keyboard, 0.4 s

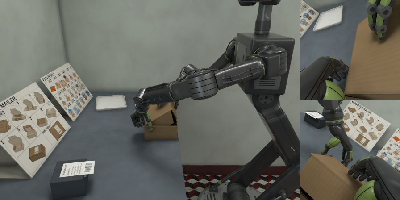R 84 471 1123, -17 96 -23, -95 -22 -21, 72, tips 15 2 124, 21 89 126, 4 89 125, -12 90 122, -28 92 108. L -25 541 1034, 25 97 6, 48 -7 -87, 71, tips 15 -4 124, 20 -90 125, 4 -90 125, -12 -90 122, -27 -89 109. Base. Camera 605, -1 36 93, 100 2 0

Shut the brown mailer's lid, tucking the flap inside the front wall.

R> x17 thumb 0 1 0 L> x1 index 1 1 1
